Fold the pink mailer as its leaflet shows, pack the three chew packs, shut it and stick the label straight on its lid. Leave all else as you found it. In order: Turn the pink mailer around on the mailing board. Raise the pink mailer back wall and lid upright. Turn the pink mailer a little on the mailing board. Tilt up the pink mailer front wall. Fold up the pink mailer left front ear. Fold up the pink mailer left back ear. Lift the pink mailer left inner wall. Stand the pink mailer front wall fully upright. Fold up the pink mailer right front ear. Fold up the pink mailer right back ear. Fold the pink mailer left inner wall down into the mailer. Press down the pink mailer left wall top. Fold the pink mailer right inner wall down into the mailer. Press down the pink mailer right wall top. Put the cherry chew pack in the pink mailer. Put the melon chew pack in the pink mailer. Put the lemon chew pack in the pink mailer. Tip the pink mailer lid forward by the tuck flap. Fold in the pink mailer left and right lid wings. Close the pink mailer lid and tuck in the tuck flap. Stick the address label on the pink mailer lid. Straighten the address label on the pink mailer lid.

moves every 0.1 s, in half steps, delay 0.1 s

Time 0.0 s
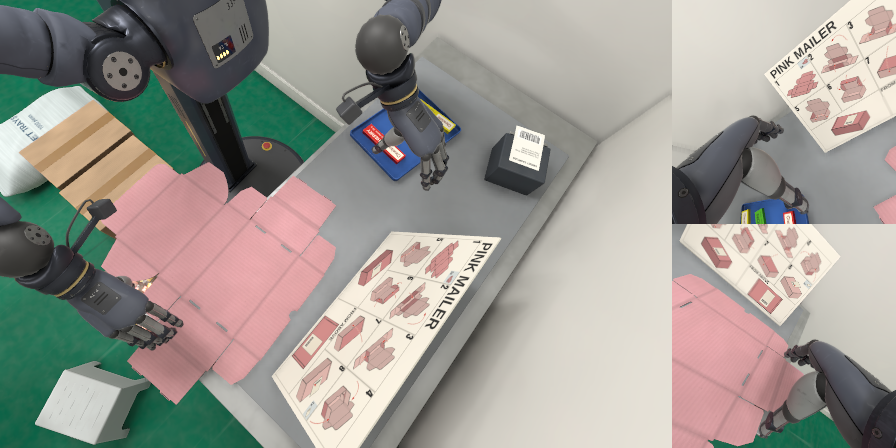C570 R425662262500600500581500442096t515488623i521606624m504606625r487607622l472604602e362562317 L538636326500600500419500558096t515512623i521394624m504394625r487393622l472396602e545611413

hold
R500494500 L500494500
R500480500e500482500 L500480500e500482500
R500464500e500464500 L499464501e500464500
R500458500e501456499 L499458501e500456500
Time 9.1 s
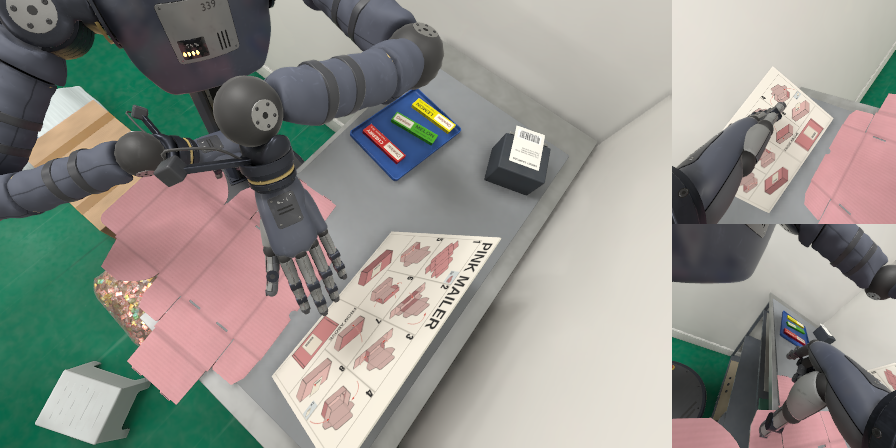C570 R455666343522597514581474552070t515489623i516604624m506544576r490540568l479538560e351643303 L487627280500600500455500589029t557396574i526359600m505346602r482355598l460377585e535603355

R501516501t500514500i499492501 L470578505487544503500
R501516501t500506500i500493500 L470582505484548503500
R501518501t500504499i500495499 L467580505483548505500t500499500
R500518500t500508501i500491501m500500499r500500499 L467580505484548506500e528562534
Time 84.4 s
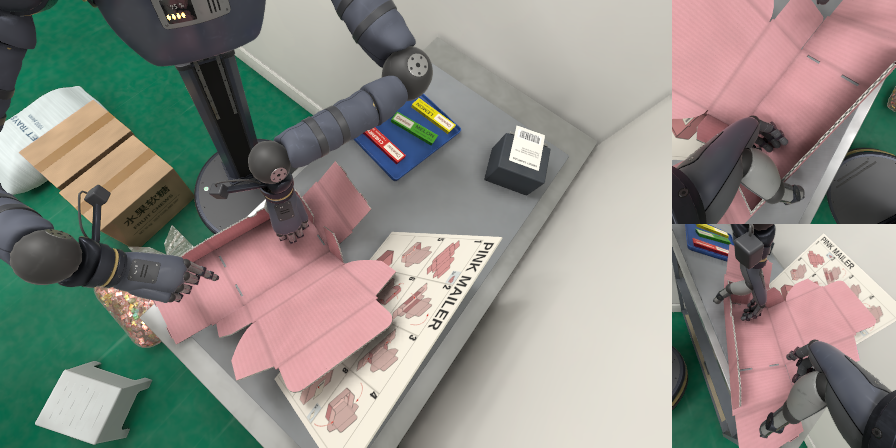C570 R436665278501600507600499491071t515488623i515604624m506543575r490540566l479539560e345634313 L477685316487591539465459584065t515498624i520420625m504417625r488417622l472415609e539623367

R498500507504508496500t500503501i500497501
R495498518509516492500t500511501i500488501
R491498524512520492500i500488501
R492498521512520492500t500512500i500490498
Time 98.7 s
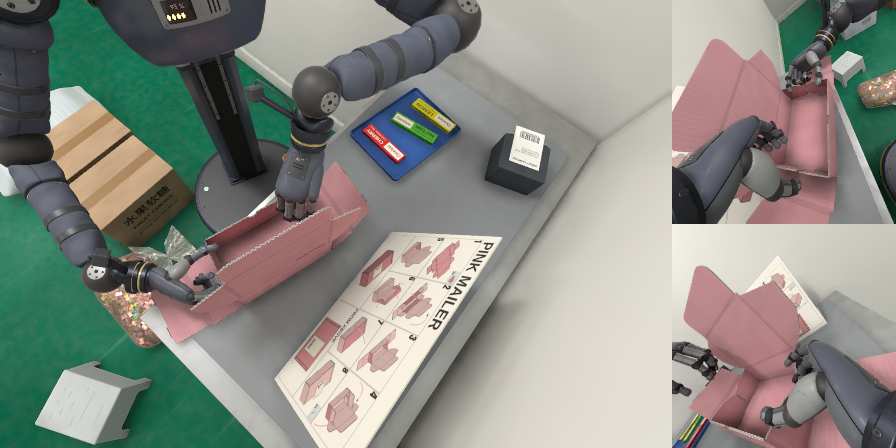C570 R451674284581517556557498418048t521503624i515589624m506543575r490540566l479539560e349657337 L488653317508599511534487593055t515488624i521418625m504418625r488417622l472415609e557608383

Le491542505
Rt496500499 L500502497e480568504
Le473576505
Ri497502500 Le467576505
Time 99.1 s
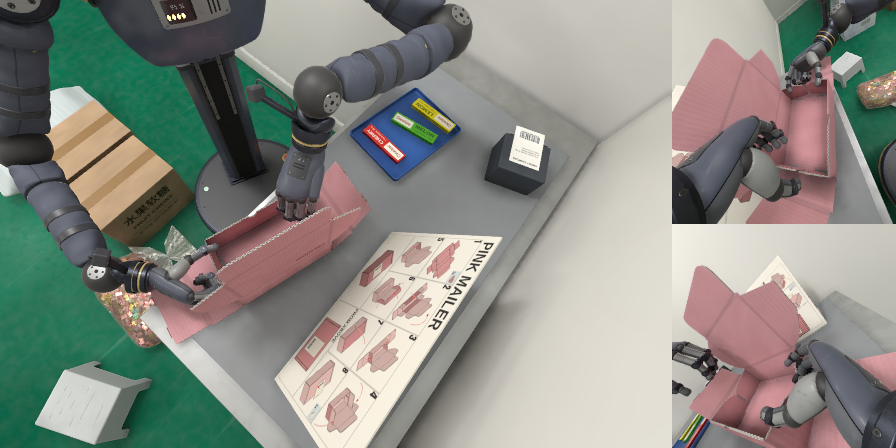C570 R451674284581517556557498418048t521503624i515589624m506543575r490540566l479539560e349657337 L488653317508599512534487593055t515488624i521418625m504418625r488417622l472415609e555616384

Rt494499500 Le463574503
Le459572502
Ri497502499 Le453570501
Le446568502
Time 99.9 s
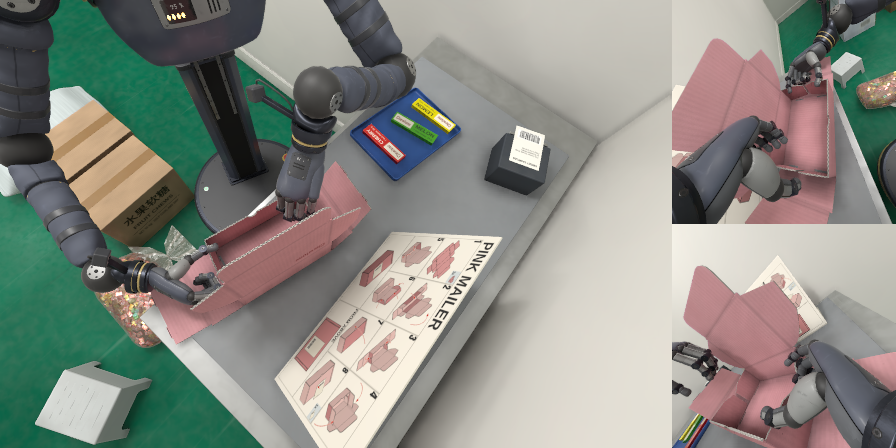C570 R451674284581517556557498418048t521503623i515589624m506543575r490540566l479539560e349657337 L488653317508599512534487593055t515488624i521418625m504418625r488417622l472415609e538643385

hold
L544496523481506506500
Rt495500500 L583490549460514512500
L605492567451516514500e564498705
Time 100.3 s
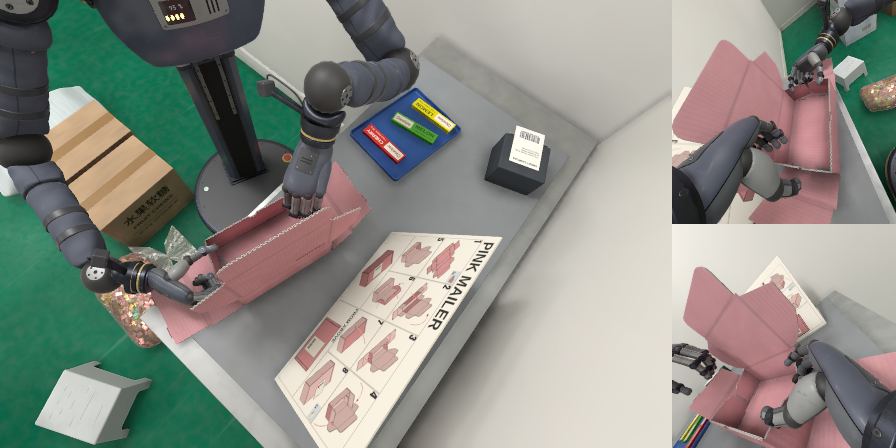C570 R451674283581517556557498418048t521503624i515589624m506543575r490540566l479539560e349657337 L496652321504600497539501592056t515488624i521418625m504418625r488417622l472415609e545644401

L605498567451516514500
L597510558454516514500
L588520551455516513500e514426682
L580526542460514512500e499434637
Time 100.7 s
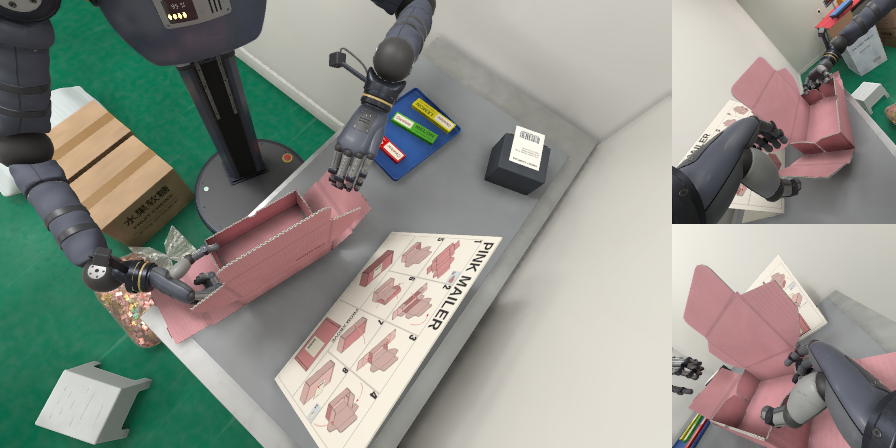C570 R451674284581517556557498418048t521504624i515589624m506543575r490540566l479539560e349657337 L516653333492593464548536580056t515488624i521418625m504418625r488417622l472415609e552634444

Rt495499500 L573532534465512509500e470484593
L568536528467508508500e431552558
L539558514476506506500e412592524
L499582493487504503500
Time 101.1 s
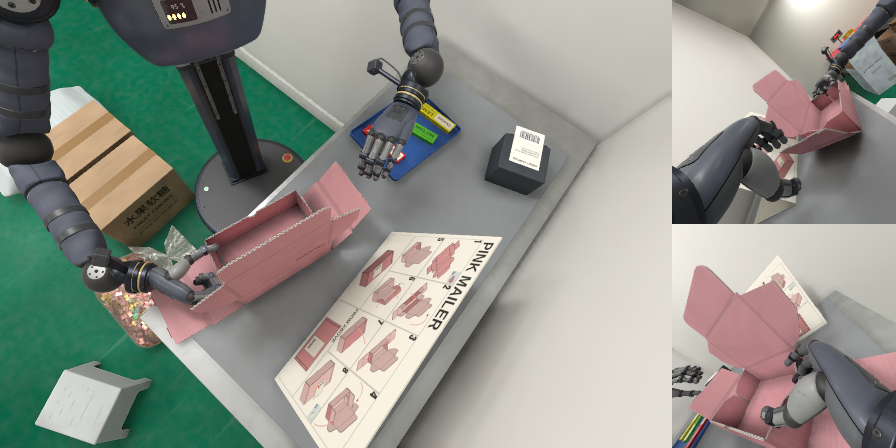C570 R451674284581517556557498418048t521503624i515589624m506543575r490540566l479539560e349657337 L529661339483581444550556566056t515488624i521418625m504418625r488417622l472415609e540641457

Ri498501500 L480572483
Ri498501500 L484538485
Rt496499500 L493512493
L497504497500500500500
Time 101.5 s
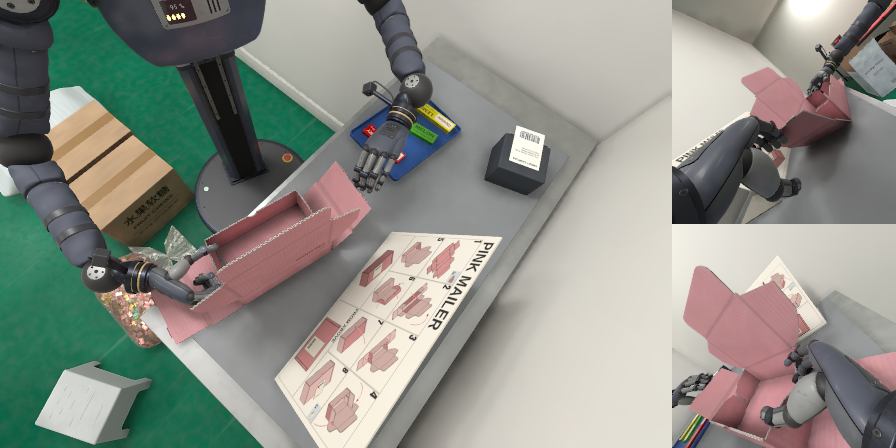C570 R451674284581517556557498418048t521503624i515589624m506543575r490540566l479539560e349657337 L526671336482580443550557565056t515488624i521418625m504418625r488417622l472415609e534648455

hold
L500500497
hold
Rt495500500
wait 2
Ri497501499 L502500496
hold
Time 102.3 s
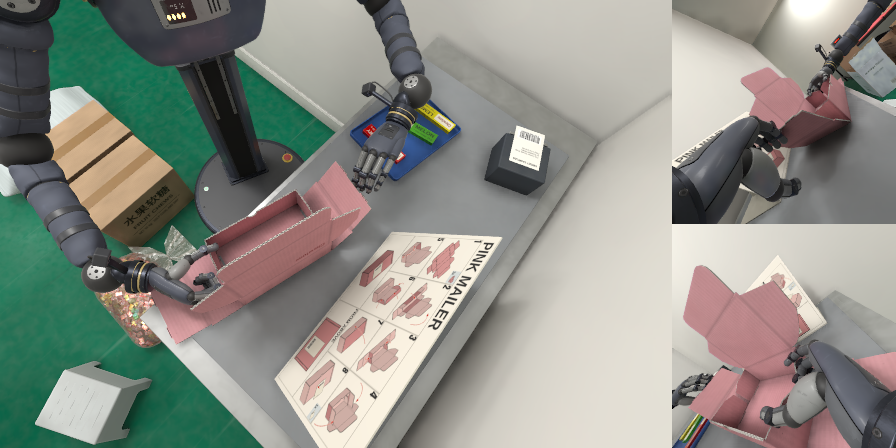C570 R451674284581517556557498418048t521503624i515589624m506543575r490540566l479539560e349657337 L525671336482580443550558565056t515488624i521418625m504418625r488417622l472415609e534648455

hold
hold
L483486483500506500500
Ri496502500 L464472465500514500500
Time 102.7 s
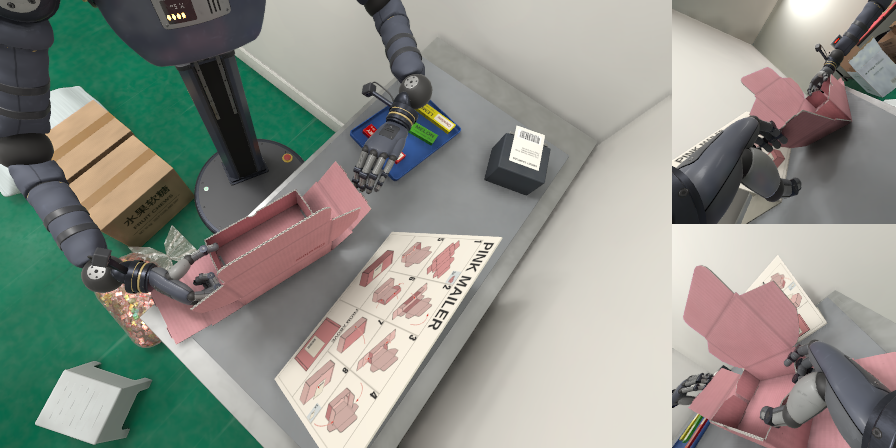C570 R451674284581517556557498418048t521503624i515589624m506543575r490540566l479539560e349657337 L524669335481580443551558564056t515488624i521418625m504418625r488417622l472415609e535648453

Rt495500500 L453474456500518500500
L452484455500520500500
Ri497502499 L450488453500524500500
L450488453500524500500
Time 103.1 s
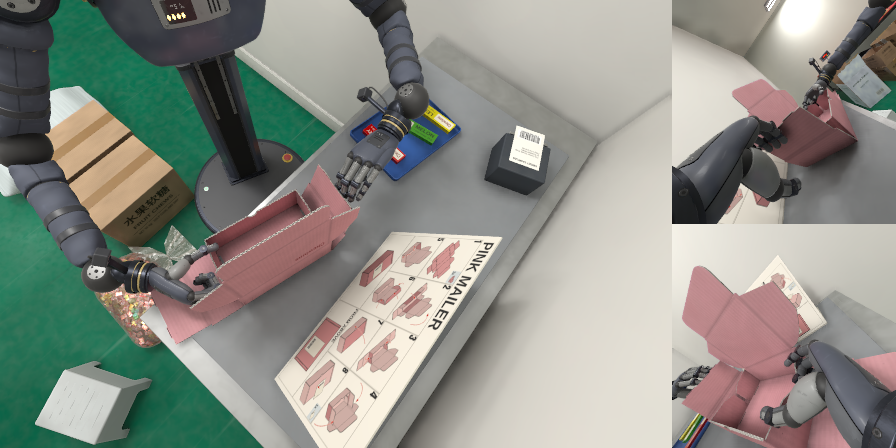C570 R451674284581517556557498418048t521503624i515589624m506543575r490540566l479539560e349657337 L513665326473580446560558555056t515488624i521418625m504418625r488417622l472415609e539650441

Rt495501500 L449494454500516500500
L444502458m499499501
L443514460
L447522461
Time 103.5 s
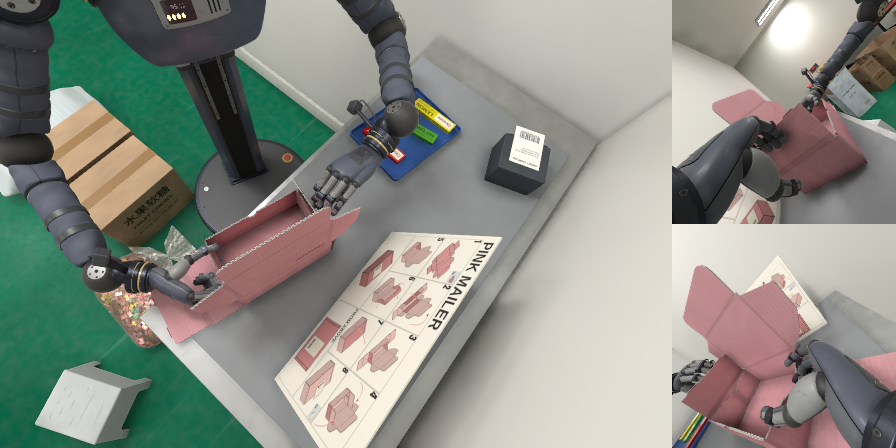C570 R451674284581517556557498418048t521504624i515589624m506543575r490540566l479539560e349657337 L502665317469580448564558551055t515489624i520419625m504417626r488417622l472415609e537654429

L455530465504500496500
L465532472508500491500i501497501m501501500
L476526479515500481500
Rt495501499 L484518485521500473500i501497501
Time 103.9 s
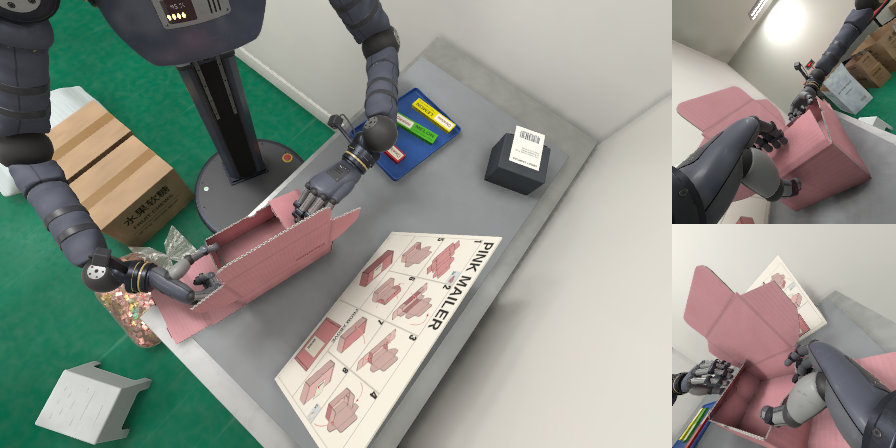C570 R451674284581517556557498418048t521504624i515590624m506543575r490540566l479539560e349657337 L494671312475585453568550554056t515489624i521417626m504418626r488417622l472415609e535656422

L491514487524498470500
L492516488526498469500
Rt494501500 L494516490526500469500i500501500
Rt494500500 L495514491525500468500
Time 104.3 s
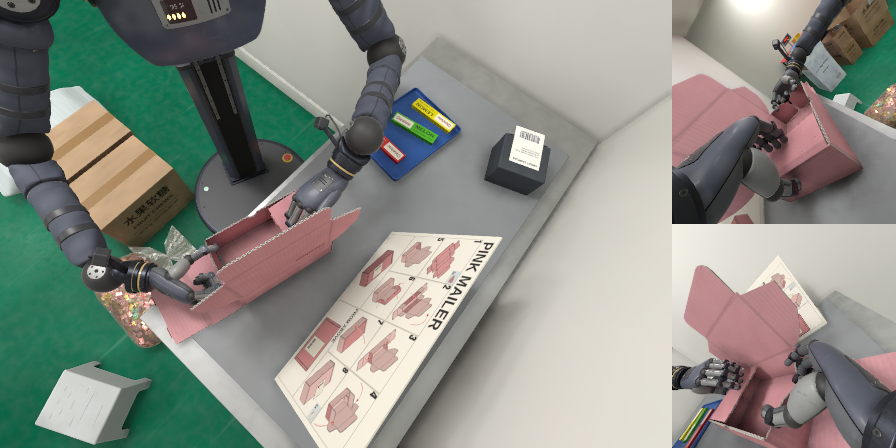C570 R451674284581517556557498418046t521505623i515590624m506543575r490540566l479539560e349657337 L493674311495595470576523561057t515489624i521416626m504418626r488417622l472415609e538653410

L495516491525500468500
L495516491524500470500t500496500i500502500m500505500r500504500l500503500
L495516491524500473500t500495500i500504500r500505500l500504500
Ri498501499 L496516493521500476500t500495500m500506500r500505500l500504500
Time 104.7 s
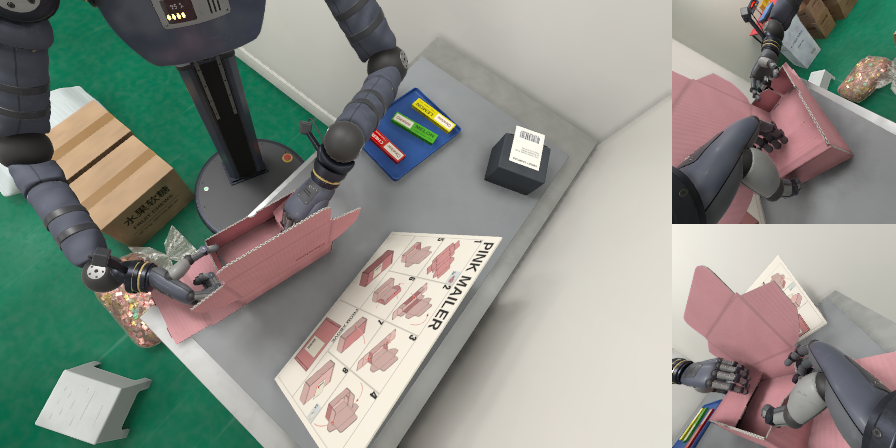C570 R451674284581517556557498418046t521505623i515590624m506543575r490540566l479539560e349657337 L493677310517598487578495563052t515487624i521419626m504421626r488420622l472418609e536651398

L502514496518502484500t500501500i500505500m500505500r500505500l500504500
L506510498513502494500t500499500i500501500m500501500r500506500l500506500
L506506498509502498500t501493499i500504499m500501499
Ri497501500 L507506499509502498500
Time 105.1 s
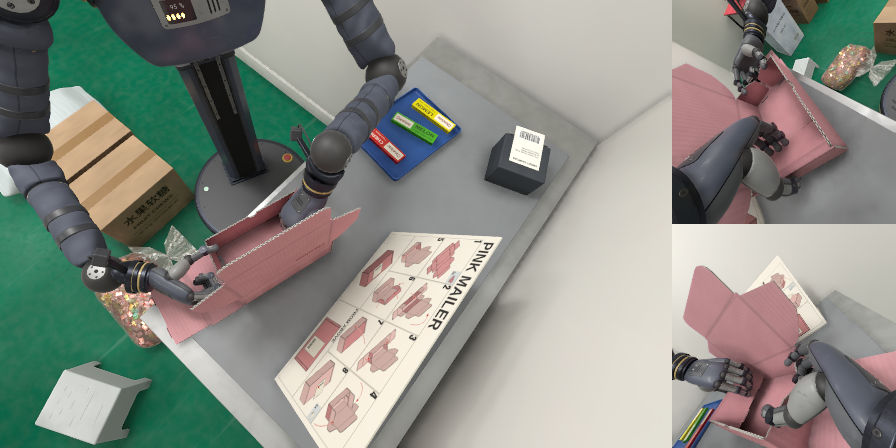C570 R451674284581517556557498418046t521505623i515589623m506543575r490540566l479539560e349657337 L493679310524597496578483561047t515485624i521422626m504423625r488426622l472424609e535649392

L507508499510502499500
L507508499507502499500t500495500i500504500m500504500r500502500l500503500
Rt495500501 L507510499i500505500m500505500
Ri497502500 L510512499501500499500r500502500
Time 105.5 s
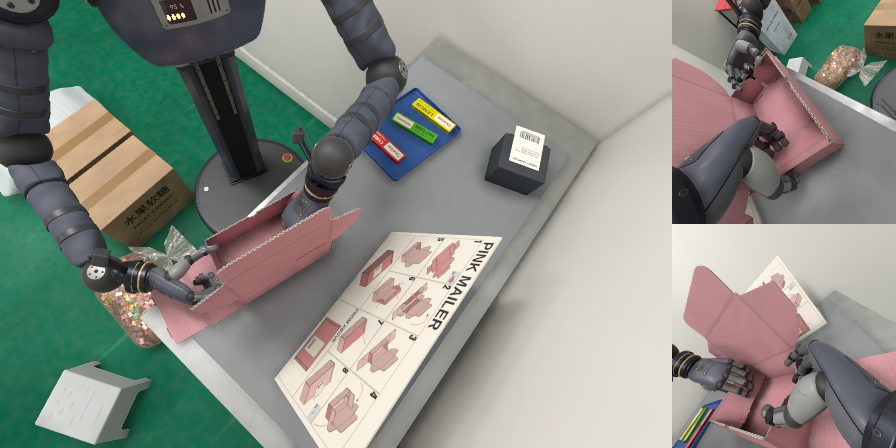C570 R451674284581517556557498418046t521505623i515589624m506543575r490540566l479539560e349657337 L494680310525597501578479559040t516480624i521424625m504425625r488428622l472427609e535648390

L510514499t499496499i500505499m500505499r500503500l500503500
L510512499501500499500t500495499r500503500
Rt494500500 L510512499500500500500m500502500
Ri497500500 L511514498498500504500i499503500m500502500r500502500l500502500
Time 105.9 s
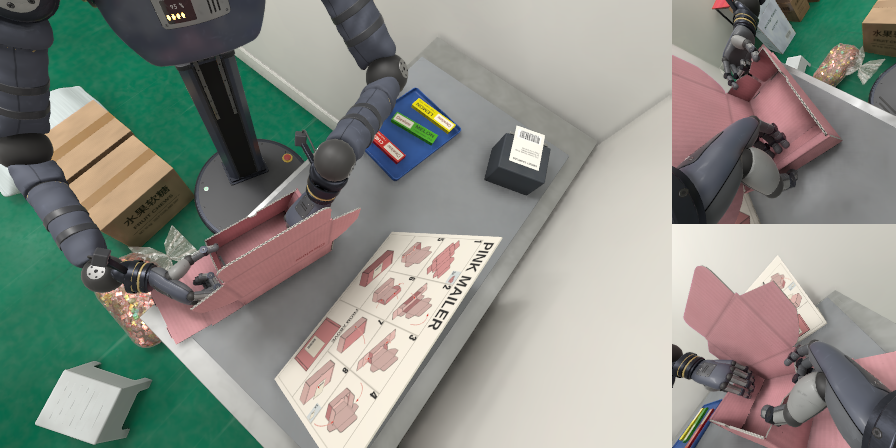C570 R451674284581517556557498418047t521505624i515590624m506543575r490540566l479539560e349657337 L496682311526597501578479558032t515475623i522428625m504429624r488432622l472429609e536649391

Rt495500499 L510514499497500505500t500498500m500502500r500502500
Rt496500499i497500499 L510512499497500505500t500498500i500503500m500502500l500502500
Rt496499499 L508508501497500505500t500498500m500502500l501502500
Lt500498500i500503500m500502500r500501500l501502500
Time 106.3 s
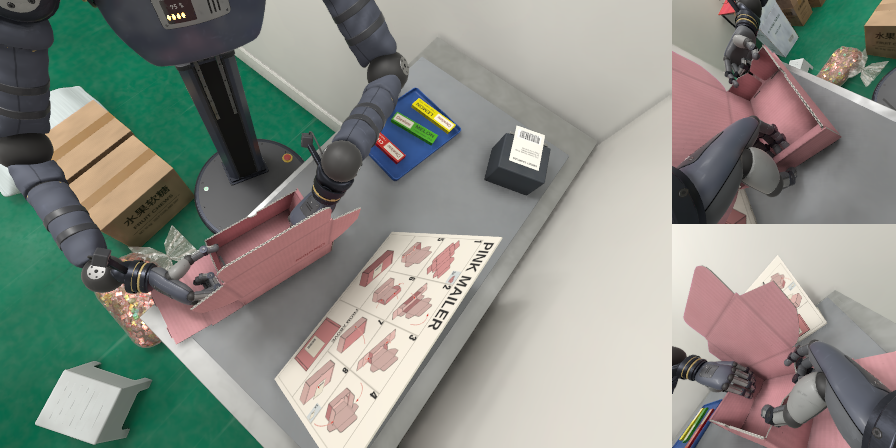C570 R451674284581517556557498418046t521505624i515589624m506543575r490540566l479539560e349657337 L497684311522598499579483559028t516473623i521430625m504430624r488433622l472431609e536649394

hold
Rt494499500 L506506500500498500500
hold
Rt495499500
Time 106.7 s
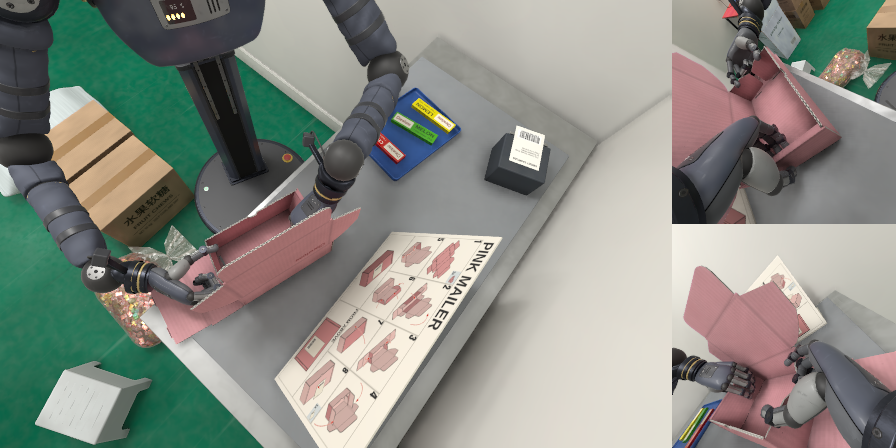C570 R451674284581517556557498418046t521505623i515589624m506543575r490540566l479539560e349657337 L497684311521598497579485559026t516472623i521430625m504431625r488433622l473433609e537650395

R501502499500500500500t495499500 L501502499500500500500
hold
Rt495499501 Lt500498500i500503500m500503500r500502499l500502500
Rt495500500 Li500503500
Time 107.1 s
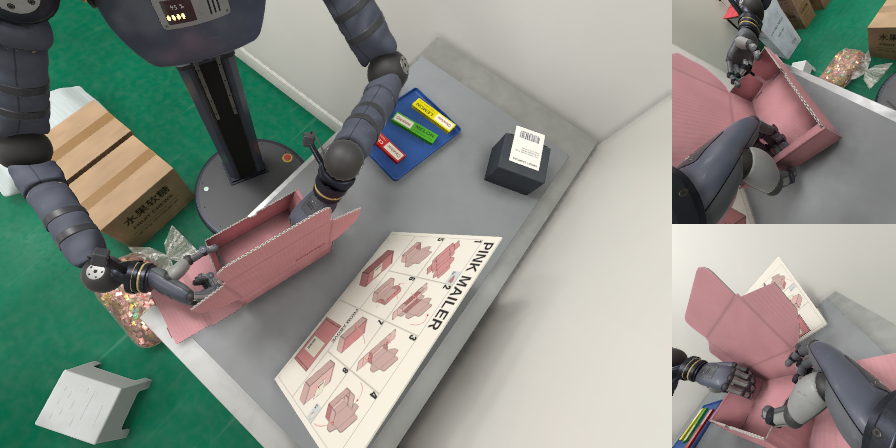C570 R451674284581517556557498418047t519504624i513589624m506543575r490540566l479539560e349657337 L497684311520598497579485559025t516472623i521431625m504431625r488433622l473433609e537650395

Rt495500500i499500500 Lm500503500
R503506497501500501500 L504504499r500501500
R503512497503500503500i500501500 L508506501503500500500t500497499i500504499
R504514499504500504500i500501500 L511508501t500495499m500503499
R504514499t495501500i500501500 L514508501i500505499m500504499
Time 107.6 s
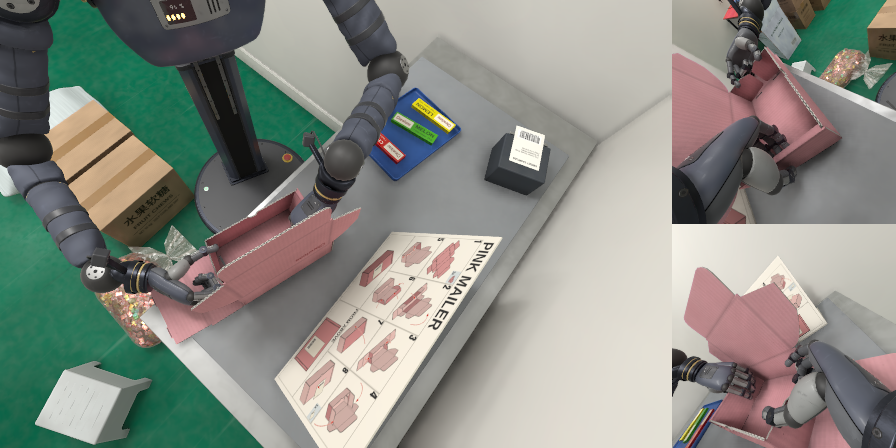C570 R451674283581517556557499418047t519504624i515589624m506543575r490540566l479539560e349656337 L497684311520598497580485559024t516471623i521431625m504432625r488434622l473435609e537649395

Rt494501500 L513508502500498500500
Rt493501500 L513508502t500496499i500506499m500505499
Lt500495499i499507499r500502499
Lt500494498i499508498m500506498
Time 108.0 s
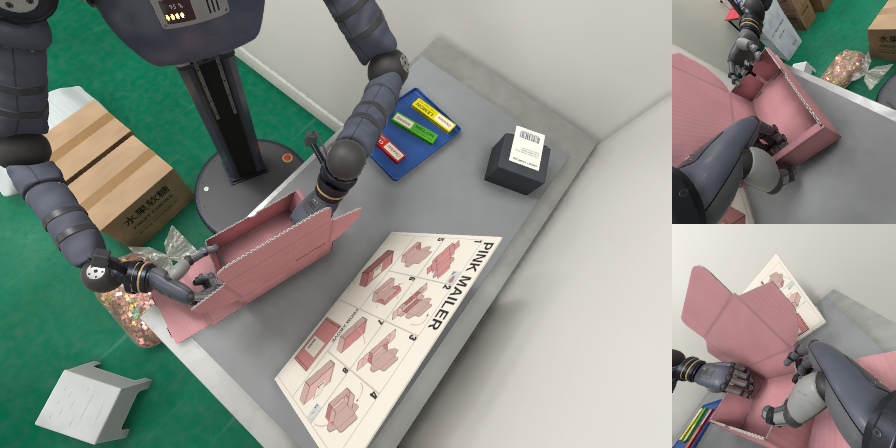C570 R451674283581517556557500418047t519505624i516589624m506543575r490540566l479539560e349656337 L497684311519598497579486559023t516469623i521431625m504431625r488433622l473435609e537650396

Ri497501499 Lt500494498
Lt500493498i500509498m500507498
Lt500492498
L510510499t501491497
Ri497502500 L510514499t501490497i499510497m500508498
Rt494500499 L511518501t501488496i499511497
L511520501t501487496
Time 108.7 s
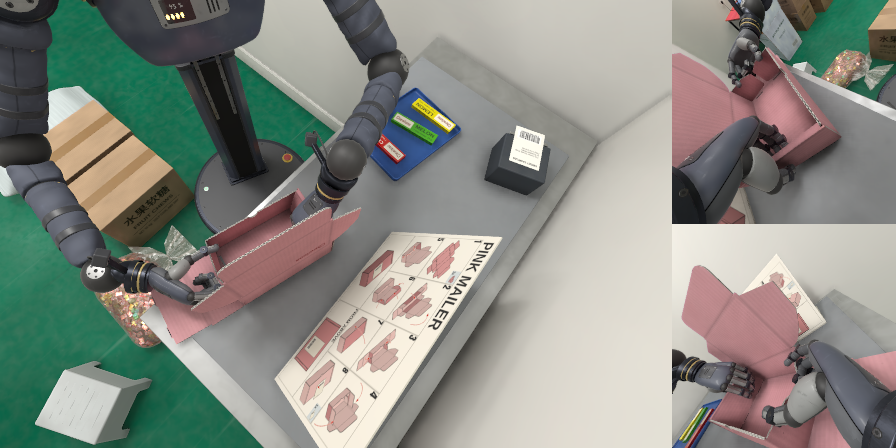C570 R451674284581517556557500418047t519505624i515590624m506543575r490540566l479539560e349656337 L497684311519598496580487559021t516469623i521432625m504432625r488434621l473435609e537650396

Ri497501500 Lt501486496
Rt495499500 Lt501485495i500511497m500508498r500502500
Lt501484495i500512497
Lt502483494m500509498
Ri497500499 L511518501503498500500t502482494i499513497r500503500
Rt493500499 L513512502498498507500t502481493
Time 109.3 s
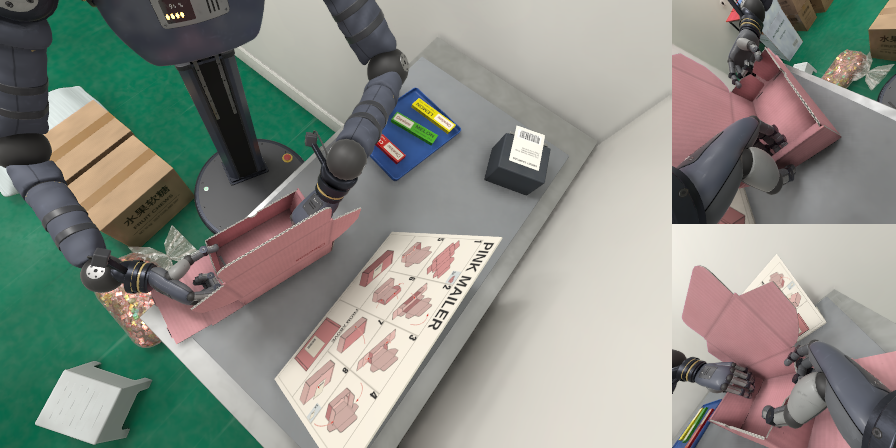C570 R451674284581517556557500418047t519505624i515590625m506543575r490540566l479539560e349656337 L497684311519598496580487559021t516468623i521433625m504432625r488434621l473435609e537650397

L513508502494500511500t502480492i499514496m500509497r500503499
Rt495500499 L513502502492500512500t502479492m500510496r500505499
Rt495500500 L511498501492498512500i500516495
Lt503478492i500519494m501513496l500502500
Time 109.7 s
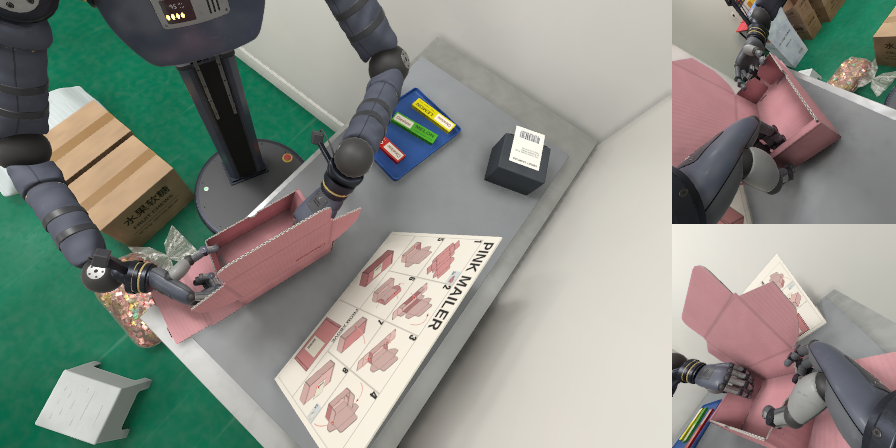C570 R451674283581517556557500418046t519505623i515588624m506543575r490540566l479539560e349656337 L498684311510599490581497559019t515466622i520432625m504432625r487433622l473435609e538651402

Ri497502499 Lt503477492i500519494m501513496r501507498l500503500
Lt503477491i499519494m501513496r501507498
Lt503477490i499518494m500513496r501506498l500503500
Ri497503500 Lt503478490r500505499l500503500
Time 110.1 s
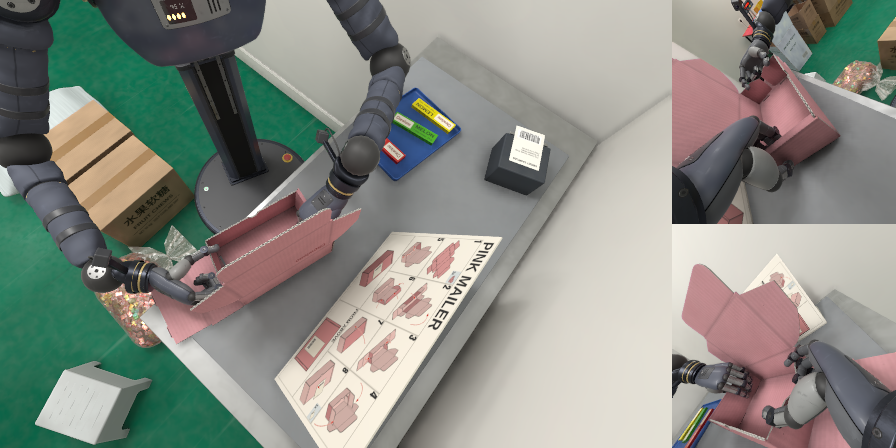C570 R452674284581518556557500418046t519505623i515588624m506543575r490540566l479539560e349656337 L499684312509599489580499560004t516460621i521441623m505440623r488439621l473437609e538651402

L497500497t503478490m500509497l500503500
Lt503476489i499514495m500509496l500503500
Lm500510496r500504499l500503499
Rt495501500 Lt504475488i499515494
hold
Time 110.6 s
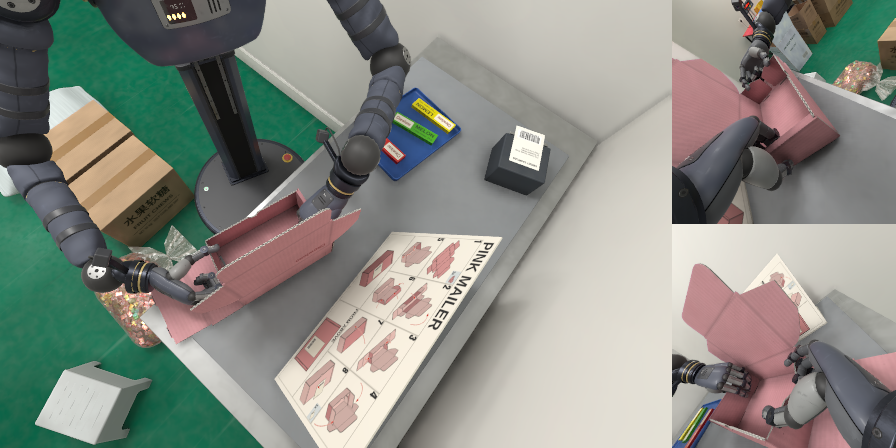C570 R452674284581518556557500418047t519505623i515589624m506543575r490540566l479539560e349656337 L499684312509599489580499560004t515461622i520443624m504442624r488440621l472440609e538651402

L499502496
Rt497501500 L499506496502498496500
R500506497497496503500 L499510496506498492500
R500488497484488506500t497501500i497502499 L498512494508500491500
R502472496470478511500t497501500i497502499 L499514496506500492500
